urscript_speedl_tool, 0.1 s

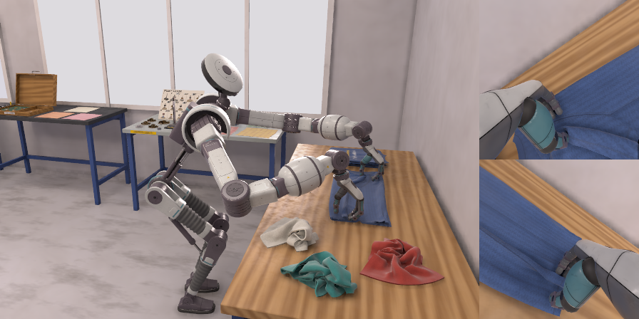R 451 757 1566, -27 96 7, 93 28 -25, 42, tips 22 27 153, 30 89 155, 6 89 155. L 692 751 2010, -26 96 7, -93 -27 25, 42, tips 21 -27 153, 30 -89 154, 6 -90 154. Base. Camera 1587, 0 31 95, 100 0 0

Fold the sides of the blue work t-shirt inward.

speedl(in_tool([-0.004, 0.018, -0.006, -0.05, -0.01, 0.00]), a=5) # right
rq_move(165) # right
set_thumb([0.000, 0.000, 0.000]) # right
set_index([0.000, 0.000, 0.000]) # right
set_middle([0.000, 0.000, 0.000]) # right
speedl(in_tool([0.000, -0.018, -0.001, 0.06, 0.00, 0.01]), a=5) # left
rq_move(165) # left
set_thumb([0.000, 0.000, 0.000]) # left
set_index([0.000, 0.000, 0.000]) # left
set_middle([0.000, 0.000, 0.000]) # left
set_base([0.000, 0.000, 0.00])
